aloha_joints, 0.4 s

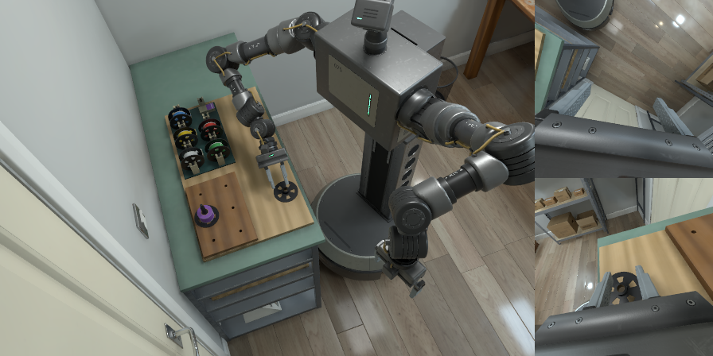R joints 57 48 -102 125 -6 -23 -122, 407 -68 86, 30 78 -55, 93 -37 0, 41. L joints -21 135 14 107 -63 35 130, 438 490 365, 0 0 -100, 0 100 0, 110. Torso joints 796. Base. Camera 834 691 1500, -24 -48 -84, -79 60 -12
[-0.367, 2.352, 0.251, 1.866, -1.106, 0.614, 2.265, 1.00, 0.995, 0.833, -1.779, 2.175, -0.102, -0.395, -2.130, 0.37, 0.796, 0.000, 0.000, 0.000]

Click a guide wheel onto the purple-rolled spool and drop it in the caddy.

[-0.366, 2.351, 0.250, 1.868, -1.106, 0.612, 2.265, 1.00, 0.904, 0.828, -1.791, 2.133, -0.004, -0.324, -2.265, 0.37, 0.796, 0.000, 0.000, 0.000]
